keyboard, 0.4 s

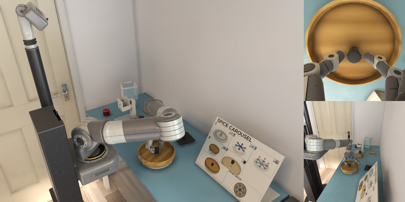R -26 994 1268, 0 100 0, 65 0 76, 42, tips 0 -34 176, 30 121 160, 0 31 178, -30 119 162. Camera 1073, -3 47 88, 100 5 0

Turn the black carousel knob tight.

> q45 x1 ring 0 -1 1
